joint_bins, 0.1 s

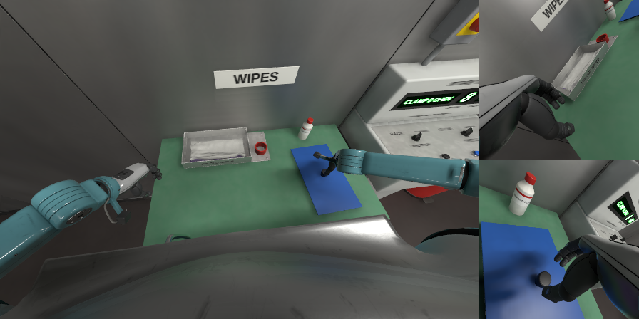R joints 43 70 -85 111 18 -71 116, 369 -424 78, 0 0 -100, 65 -76 0, 52, tips 15 13 124, 24 80 125, 7 80 125. L joints -13 61 -16 139 26 -56 34, 332 250 179, 9 -3 -100, -93 35 -9, 40, tips 15 -19 124, 24 -75 125, 7 -75 125. Torso joints 465. Base. Head -7 58. Camera 95 -8 666, 52 -6 -85, -12 -99 0

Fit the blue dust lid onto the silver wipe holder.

125 124 128 122 126 129 131 129 128 130 128 128 126 128 128 126 128 128 128 128 128 128 128 128 108 128 128 128 128 128 128 128 128 128 128 128 128 128 128 128
